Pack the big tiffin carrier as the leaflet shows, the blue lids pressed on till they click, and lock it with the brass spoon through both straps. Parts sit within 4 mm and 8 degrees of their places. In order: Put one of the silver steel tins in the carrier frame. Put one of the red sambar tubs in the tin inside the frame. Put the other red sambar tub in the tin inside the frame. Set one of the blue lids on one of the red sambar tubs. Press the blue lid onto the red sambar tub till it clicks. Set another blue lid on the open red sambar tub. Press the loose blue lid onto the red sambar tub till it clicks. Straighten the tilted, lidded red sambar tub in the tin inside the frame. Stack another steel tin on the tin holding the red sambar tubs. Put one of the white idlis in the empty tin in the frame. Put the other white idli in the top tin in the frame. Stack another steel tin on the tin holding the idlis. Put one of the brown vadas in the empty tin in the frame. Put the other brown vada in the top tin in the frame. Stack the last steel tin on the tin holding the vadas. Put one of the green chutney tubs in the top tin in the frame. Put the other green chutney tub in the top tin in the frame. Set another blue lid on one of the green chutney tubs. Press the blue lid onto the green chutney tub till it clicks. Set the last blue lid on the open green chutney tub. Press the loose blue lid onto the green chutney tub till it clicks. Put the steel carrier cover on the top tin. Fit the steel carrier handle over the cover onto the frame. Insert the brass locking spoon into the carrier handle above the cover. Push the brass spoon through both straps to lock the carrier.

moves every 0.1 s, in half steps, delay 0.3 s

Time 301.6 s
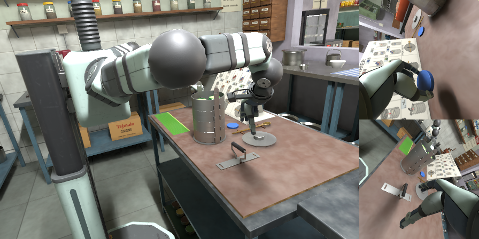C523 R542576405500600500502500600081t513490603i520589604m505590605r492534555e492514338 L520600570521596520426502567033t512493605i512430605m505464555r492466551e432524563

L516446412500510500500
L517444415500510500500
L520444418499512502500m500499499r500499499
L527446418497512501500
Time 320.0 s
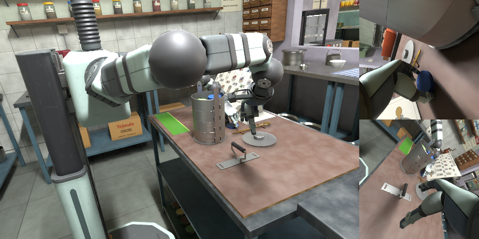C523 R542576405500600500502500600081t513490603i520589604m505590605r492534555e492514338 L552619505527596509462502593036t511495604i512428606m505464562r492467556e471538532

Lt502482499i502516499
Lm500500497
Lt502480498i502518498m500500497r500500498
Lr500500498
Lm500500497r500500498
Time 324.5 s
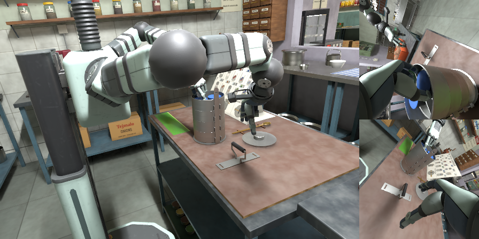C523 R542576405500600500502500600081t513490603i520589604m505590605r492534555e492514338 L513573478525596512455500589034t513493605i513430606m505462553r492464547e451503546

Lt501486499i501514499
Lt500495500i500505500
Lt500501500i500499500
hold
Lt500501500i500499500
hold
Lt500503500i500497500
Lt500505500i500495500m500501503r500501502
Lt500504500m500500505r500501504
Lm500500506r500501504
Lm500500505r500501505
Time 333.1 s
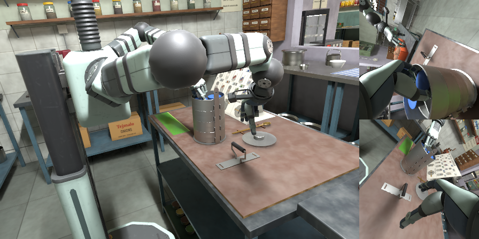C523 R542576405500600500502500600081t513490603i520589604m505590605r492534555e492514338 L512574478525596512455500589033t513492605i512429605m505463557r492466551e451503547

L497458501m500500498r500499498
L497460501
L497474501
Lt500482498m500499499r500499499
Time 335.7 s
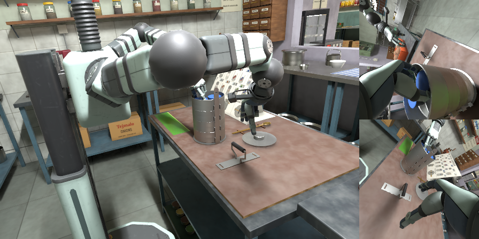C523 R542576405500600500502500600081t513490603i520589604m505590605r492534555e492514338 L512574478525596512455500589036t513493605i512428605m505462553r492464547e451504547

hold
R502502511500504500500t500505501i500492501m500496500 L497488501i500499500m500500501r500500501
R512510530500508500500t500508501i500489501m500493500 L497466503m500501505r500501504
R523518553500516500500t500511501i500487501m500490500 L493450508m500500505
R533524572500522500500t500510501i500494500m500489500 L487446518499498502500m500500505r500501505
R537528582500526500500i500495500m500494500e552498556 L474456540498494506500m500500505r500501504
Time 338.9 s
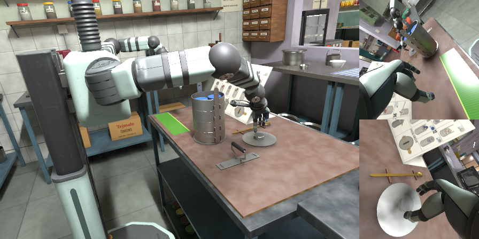C523 R571607465499600500562500578056t513505604i520573605m505573605r492534556e521525394 L486576549500600499431501572039t513496605i512425605m505463562r492466555e405518566

hold
R501512496
R501526496
R501534496
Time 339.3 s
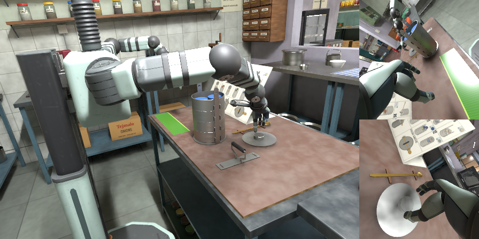C523 R571607466499600500562500578056t513505604i520573605m505573605r492534556e521525394 L486576549500600499431501572039t513496605i512425605m505463562r492466555e405518566

R501534498
R501530498
R499524497
R499512497
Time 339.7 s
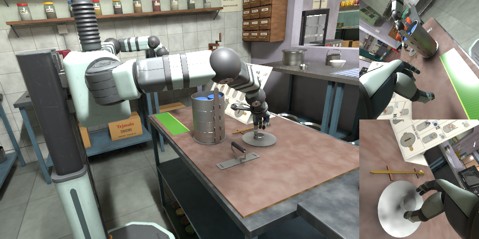C523 R571611465499600500562500578056t513505604i520573605m505573605r492534556e521528395 L486576549500600499431501572039t513496605i512425605m505463562r492466555e405518566

hold
hold
Rt500503500i500498500m500498500
Rt500506500i500495500m500495500
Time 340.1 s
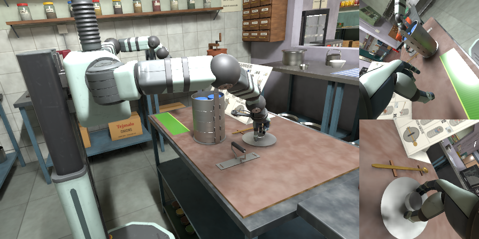C523 R571617465499600500562500578056t513505604i520573605m505573605r492534556e521532396 L486576549500600499431501572039t513496605i512425605m505463562r492466555e405518566

Ri500494500
Rt499505500i500495500m500495500
R499498497498500499500t499505500i500495500m500495500
Ri500495500m500495500
Rt500504500i500495500m500495500
Rt500499500i500501500m500495500
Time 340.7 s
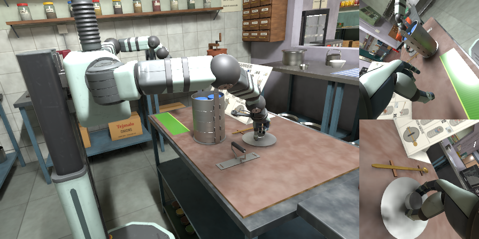C523 R571617465499600500562500578046t513510604i520568605m505569605r492534556e521532396 L486576549500600499431501572039t513496605i512425605m505463562r492466555e405518566

R497500497t501503500i500499500m500499500
Rt501512498i499495499m500496498r500500498
Rt501517497i499492499m500494498
Rt501513498i499494499m500495498r500500497
Rt501514498i500493499m500494499
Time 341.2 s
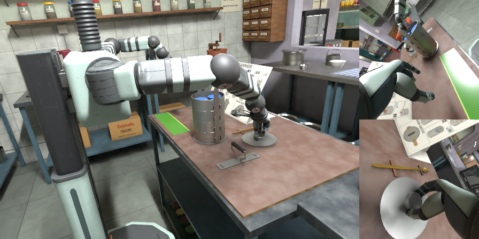C523 R571617465500600499562501578041t512511604i520565605m505563606r492534556e521532397 L486576549500600499431501572039t513496605i512425605m505463562r492466555e405518566

Rr500500498
Rr500500498
Ri499493499r500500498
hold
Rr500500498
hold
R499494497
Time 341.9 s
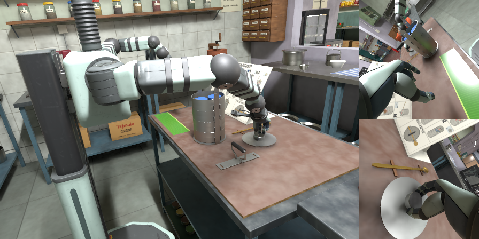C523 R571617465500600499562501578038t512514604i520564605m505564605r492534551e521532397 L486576549500600499431501572039t513496605i512425605m505463562r492466555e405518566

R498474499r500501498
R497446501
R495418507503504499500e498460489
R491400514502508501500t501515498i499492499m500493498r500501499
R490394522500510500500t501517497i499491499m500492498
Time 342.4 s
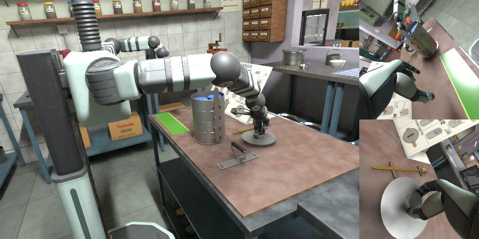C523 R571614465500600499562501578038t512514604i520564605m505564605r492534549e521530396 L487576549500600499431501572039t513496605i512425605m505463562r492466555e405518566

R491396531500512500500t502519496i499490498m500491497
R490396537500514500500t502520495i499489498m500490497r500501499
R486400537500512500500
R466404532500510500500i499490498e484452526
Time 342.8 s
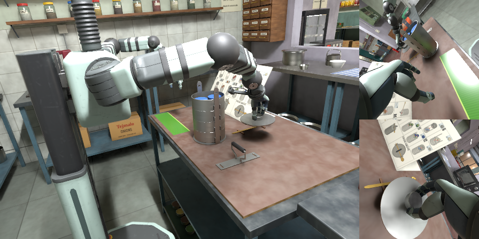C523 R570593469500600500567500574037t512514604i520564605m505564605r492536547e520519395 L486576549500600499431501572039t513496605i512425605m505463562r492466555e405518566

R448408525 Le508506501
R435416518500504500500
R428420516
R420426513500502500500
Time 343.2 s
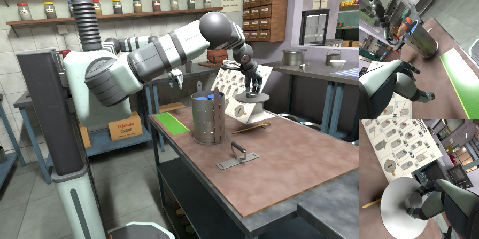C523 R565571478500600500573500568037t512514604i520564605m505563605r492536546e516507400 L486576549500600499431501572039t513496605i512425605m505463562r492466555e405518566

R413432510499502502500
R408442506499502502500
R403454502e476466502
R397476495e481474499
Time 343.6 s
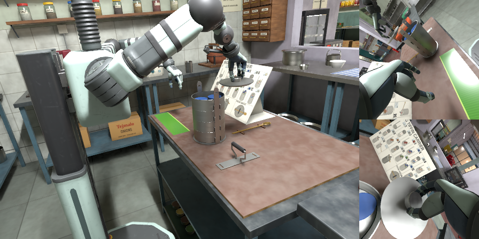C523 R549555481500600500575500567037t513514604i520564605m505563605r492536546e511495400 L486576549500600499431501572039t513496605i512425605m505463562r492466555e405519566

R397498489500502500500e483478500
R406520484e490488503
R417536482
R436544482
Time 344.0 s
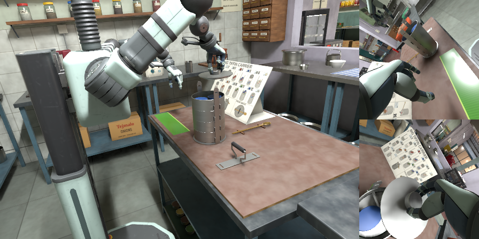C523 R527547482500600500575500566037t513514604i520564605m505563605r492536546e505487399 L486576549500600499431501572039t513496605i512425605m505463562r492466555e405519566

R452546484
R472544489
R489538494
R504528500
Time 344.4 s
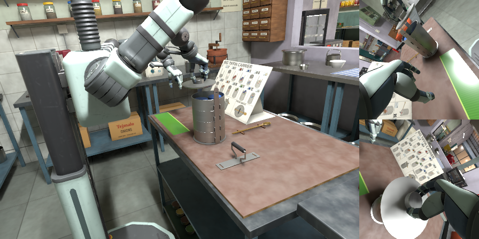C523 R512554479500600500576500565037t513514604i520564605m505563605r492536546e504485400 L486576549500600499431501572039t513496605i512425605m505463562r492466555e405519566

R512516502
R511506500
hold
R499498497
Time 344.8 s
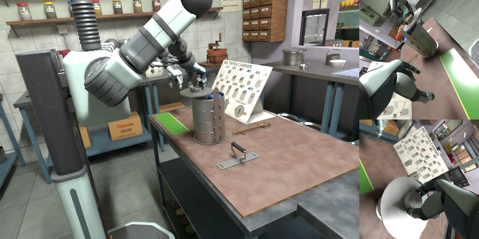C523 R510563478500600500576500565037t513514604i520564605m505563605r492536546e505487403 L486576549500600499431501572039t513496605i512425605m505463562r492466555e405519566

hold
R501498498
R516498502500498500500
R532500506
R538504508e516522497
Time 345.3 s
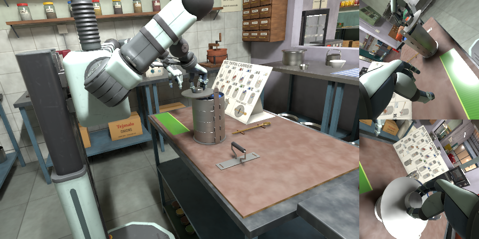C523 R511564478500600500576500565037t513514604i520564605m505563605r492536546e506488403 L486576549500600499431501572039t513496605i512425605m505463562r492466555e405519566

R537506510
R527508508
R513508505
R503512499
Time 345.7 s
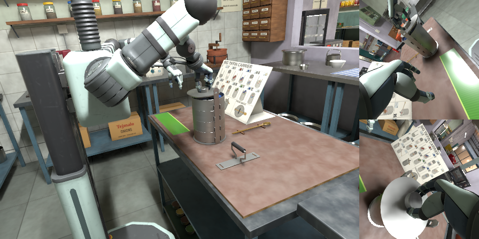C523 R517565480500600500575500566037t513514604i520564605m505563605r492536546e508491402 L486576549500600499431501572039t513496605i512425605m505463562r492466555e405519566

R499516497
R499510497
hold
hold
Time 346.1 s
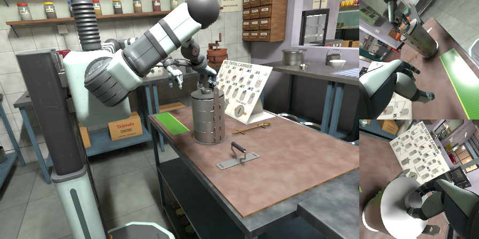C523 R521567482500600500575500566037t513514604i520564605m505563605r492536546e509493403 L486576549500600499431501572039t513496605i512425605m505463562r492466555e405519566

R497502497t500515497i499492499m500493498
Rt500505500i500497500m500498500
Rt500499500i500501500m500501500
hold
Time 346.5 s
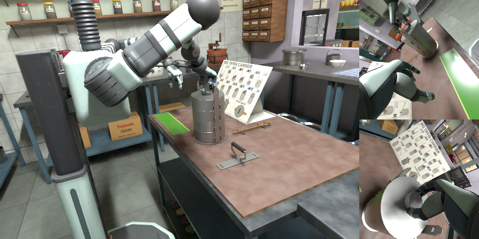C523 R521568482500600500575500566037t513514604i520564605m505563605r492536546e510494403 L486576549500600499431501572039t513496605i512425605m505463562r492466555e405519566

Ri500501500m500501500
Rt500499500i500501500m500501500
Rt501498500i500503500m500502500
Rt501497500m500502500
R499496497t500498500i500501500
R499478497t500499500r500499504
R498458493
R490450481t500501500r500499504
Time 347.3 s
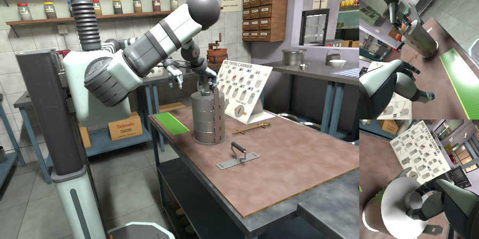C523 R520568482500600500575500566044t513511604i520568605m505567605r492536546e510494403 L486576549500600499431501572039t513496605i512425605m505463562r492466555e405519566

R479448464500502500500t500503500i500498500m500498500r500498506
R468456439500506500500t500506500i500495500m500495500
R461468417500508500500i500495500
R467482406500510500500t500505500i500495500m500496500e490492426
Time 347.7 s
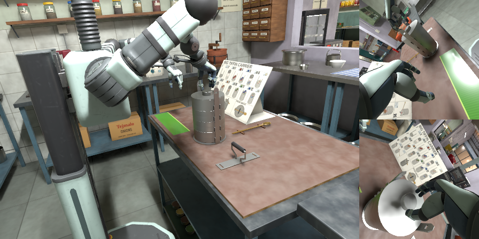C523 R520561480500600500575500566045t513510604i520568605m505567605r492535550e508490401 L486576549500600499431501572039t513496605i512425605m505463562r492466555e405519566

R484496406500512500500t500504500i500498500e484494423
R513510415500512500500t500499500e485500426
R535524423499514502500t500501500i500499500m500499500
R551544434499514502500t500508499i499495499m500495499r500500499
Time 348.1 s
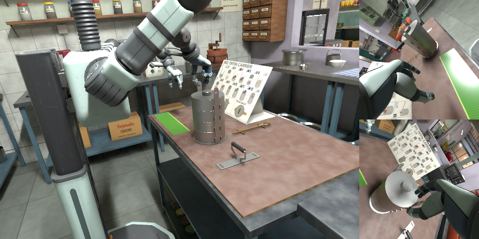C523 R513554464500600500579500562035t513515604i520563605m505563605r492533555e504485387 L486576549500600499431501572039t513496605i512425605m505463562r492466555e405519566

R558560443500514500500t500501500i500499500m499500500r500500501
R555570446500514500500i500501500m500501500
R548576447500514500500r500500501
R544578450500514500500
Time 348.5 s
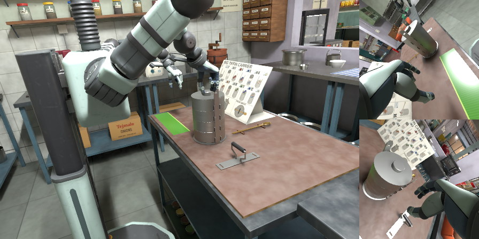C523 R519560448499600501584500554030t513518604i520561605m505561605r492533555e503489372 L486576549500600499431501572039t513496605i512425605m505463562r492466555e405519566

R544578452501512498500
R545580455501510498500
R541582460500510500500e511562476
R527572474e511554487
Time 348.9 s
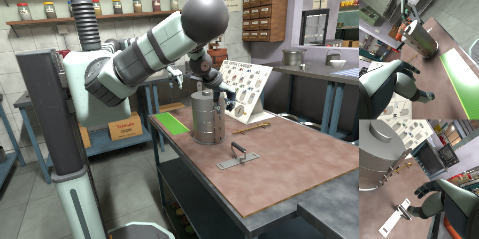C523 R531576437499600501590501544031t513518604i520561605m505561605r492533556e507501364 L486576549500600499431501572039t513496605i512425605m505463562r492466555e405519566

R511554487501502498500e508538495
R502530494501502498500
R499508497
hold
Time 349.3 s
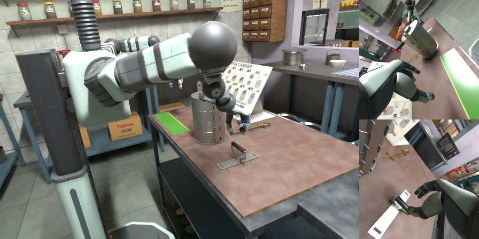C523 R539593429499600500592501538032t513517604i520562605m505561605r492533556e510514359 L487576549500600499431501572039t513496605i512425605m505463562r492466555e405519566

hold
hold
hold
hold
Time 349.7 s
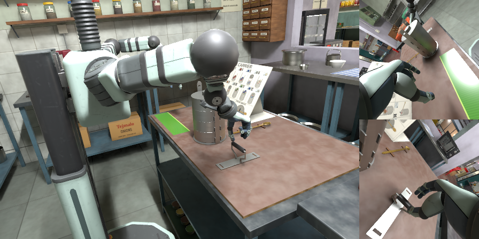C523 R540597428500600501593500538032t513517604i520562605m505561605r492533556e510516359 L486576549500600499431501572039t513496605i512425605m505463562r492466555e405519566

R499498502
hold
R498500499
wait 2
R498518495
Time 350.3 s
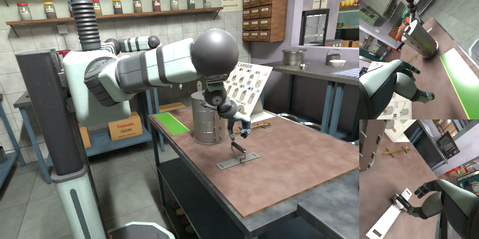C523 R540597429500600501593500538032t513517604i520562605m505561605r492533556e510516359 L486576549500600499431501572039t513496605i512425605m505463562r492466555e405519566

R498538493
R500544496
R499538497
R499522497
hold
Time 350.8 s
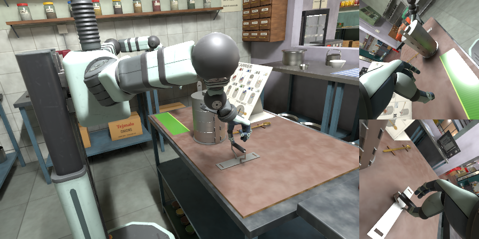C523 R540600428500600501593500538032t513517604i520562605m505561605r492533556e511518359 L486576549500600499431501572039t513496605i512425605m505463562r492466555e405519566

hold
Rt500502500i500499500m500499500
Rt500505500i500496500m500495500
hold
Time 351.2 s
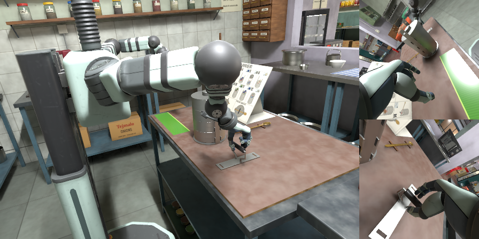C523 R540607428500600501593500538032t513517604i520562605m505561605r492533556e511521359 L486576549500600499431501572039t513496605i512425605m505463562r492466555e405519566

Rt500504500i500496500m500495500
Rt500503500i500496500m500495500
Rt500503500i500496500m500495500
Rt500503500i500496500m500495500
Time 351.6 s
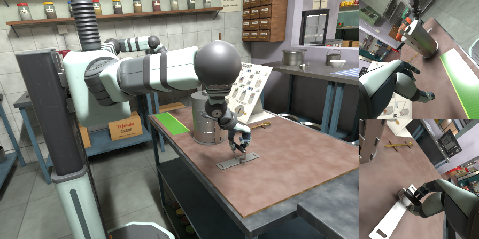C523 R540607428500600501593500538025t513521604i520559605m505558605r492533556e511521359 L486576549500600499431501572039t513496605i512425605m505463562r492466555e405519566

Rt500503500i500496500m500495500
Rt500503500i500496500m500501500
Rt500504500i500495500m500501500
Rt500499500i500499500m500499499
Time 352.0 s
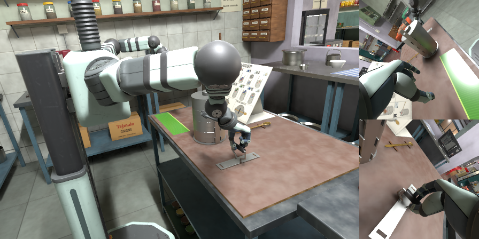C523 R540607428500600501593500538017t513524604i520554605m505553605r492533556e511521359 L486576549500600499431501572039t513496605i512425605m505463562r492466555e405519566

Rt501510497i499495498m500493498r500500499
Rt502520492i498490496m499488495r500500497
Rt503527488i498487495m499486494
hold
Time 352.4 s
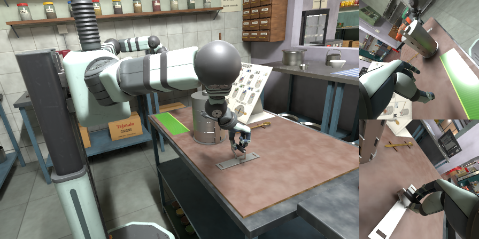C523 R540607428500600501593500538014t513525605i520552606m505552605r492533556e511521359 L486576549500600499431501572039t513496605i512425605m505463562r492466555e405519566

Ri498487495r500500498
R498498499r500500498
Rr500500498
hold
Rr500500498
hold
R498494499
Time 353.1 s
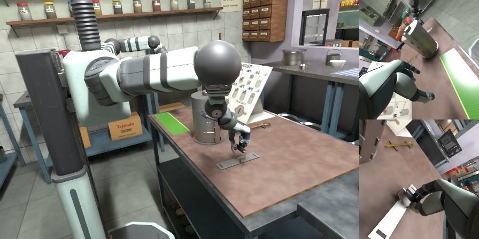C523 R540607428500600501593500538010t513528604i520550605m506550605r492534551e511521359 L486576549500600499431501572039t513496605i512425605m505463562r492466555e405519566

R497474501r500501498
R499450504500494500500
R501432520498482499500
R504424536498472499500e493468502
R506428547500466500500m499486493r500501499e497476507
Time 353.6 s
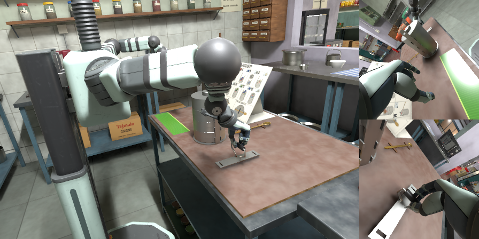C523 R540604428500600501592500538010t513528604i520551605m506551605r492534549e511520359 L487576549500600499431501572039t513496605i512425605m505463562r492466555e405519566

R509440550500464500500
R511446551500462500500
R510448548500462500500
R510444547503464499500
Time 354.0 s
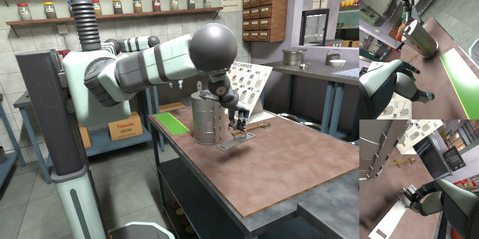C523 R541589436500600500582500557010t513528604i520551605m506550605r492535547e510513359 L486576549500600499431501572039t513496605i512425605m505463562r492466555e405519566

R513442545503464499500
R514436544500462500500
R514432544500462500500
R511432545500464500500
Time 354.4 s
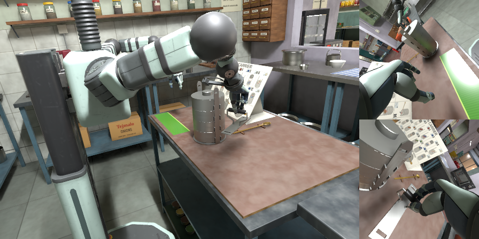C523 R543579446500600500565500576010t513528604i520550605m506550605r492535547e510508364 L486576549500600499431501572039t513496605i512425605m505463562r492466555e405519566

R508428546500464500500
R502428546500464500500
R495426547500462500500
R484432548500462500500e500476558
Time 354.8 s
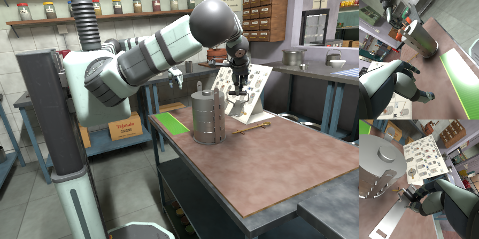C523 R547565456500600500541500591010t513528604i520550605m506550605r492535547e511502371 L486576549500600499431501572039t513496605i512425605m505463562r492466555e405519566

R474436546502464501500
R460442543502464501500
R447446540500464500500
R433458535500464500500
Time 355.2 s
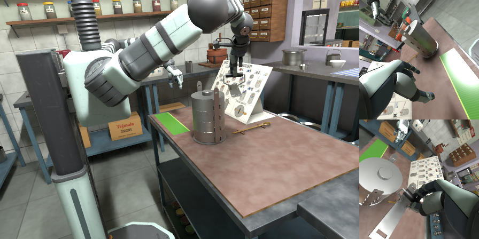C523 R545548469499600499510501599010t513528604i520550605m506550605r492535547e510495383 L486576549500600499431501572039t513496605i512425605m505463562r492466555e405519566

R427468530500464500500
R427486524500466500500
R434504518500472500500
R453522510500482500500
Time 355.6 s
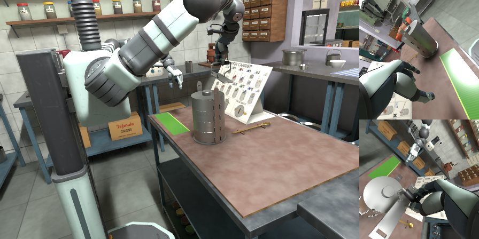C523 R533538478499600499482501598010t513528604i520550605m506550605r492535547e508490391 L486576549500600499431501572039t513496605i512425605m505463562r492466555e405519566

R475530503502490501500
R490520498
R497504497
hold
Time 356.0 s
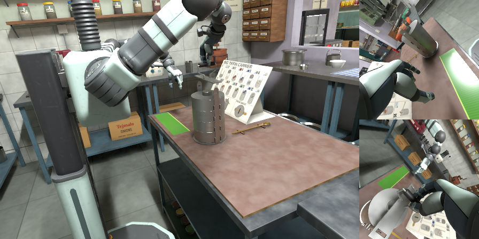C523 R521540482500600499465501594010t513528604i520550605m506550605r492535547e507489394 L486576549500600499431501572039t513496605i512425605m505463562r492466555e405519566

hold
hold
hold
R498498493
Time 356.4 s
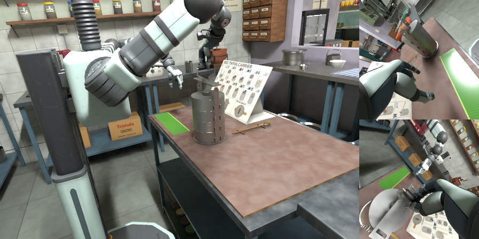C523 R521542482499600500464500593010t513528604i520550605m506550605r492535547e508490394 L486576549500600499431501572039t513496605i512425605m505463562r492466555e405519566

hold
hold
hold
R500508500498500499500
R502516501497500497500
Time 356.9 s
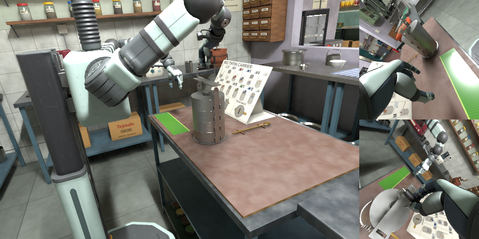C523 R520542482499600500464500593010t513528604i520550605m506550605r492535547e508490393 L486576549500600499431501572039t513496605i512425605m505463562r492466555e405519566

R503518499
R501516496t504525489r500501500e509514505
R500518496500500500500
R498520495
